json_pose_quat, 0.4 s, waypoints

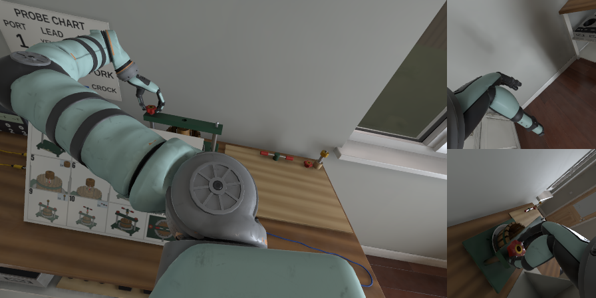R 331 -654 1010, 0 -1 -100, -97 -22 0, 28, tips 12 19 104, 18 60 106, 3 59 105. L 395 398 1072, 0 0 -100, -100 0 0, 81, tips 13 10 103, 18 -89 104, 3 -89 105. Base. Head -85 38. Camera 88 -85 1342, -4 -79 -62, -98 -9 17
{"right": {"position": [0.331, -0.654, 1.010], "rotation": [0.002, 0.783, -0.623, 0.003], "gripper": 0.028, "thumb": [0.012, 0.019, 0.104], "index": [0.018, 0.060, 0.106], "middle": [0.003, 0.059, 0.105]}, "left": {"position": [0.395, 0.398, 1.072], "rotation": [0.002, 0.707, -0.707, 0.000], "gripper": 0.081, "thumb": [0.013, 0.010, 0.103], "index": [0.018, -0.089, 0.104], "middle": [0.003, -0.089, 0.105]}, "base": [0.000, 0.000, 0.000], "head": [-1.483, 0.663]}

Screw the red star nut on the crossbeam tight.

{"right": {"position": [0.331, -0.656, 1.011], "rotation": [0.003, 0.720, -0.694, 0.000], "gripper": 0.031, "thumb": [0.012, 0.018, 0.104], "index": [0.018, 0.063, 0.106], "middle": [0.003, 0.061, 0.105]}, "left": {"position": [0.396, 0.397, 1.072], "rotation": [0.001, 0.707, -0.707, 0.000]}, "head": [-1.482, 0.663]}
